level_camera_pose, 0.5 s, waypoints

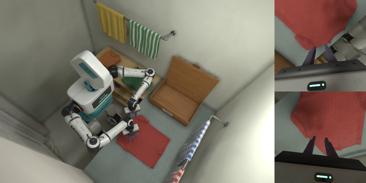R 34 1410 361, 19 94 -29, 94 -10 32, 40. L 25 1408 572, 5 100 -4, -96 4 -29, 40. Base. Camera 2303, 4 86 51, 100 -5 0
R508852340519594471594490532040 L506852393505600496404504471040 B500500500

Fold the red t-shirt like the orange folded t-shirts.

R545852326521591465578506563043 L506851386495600495423493437043
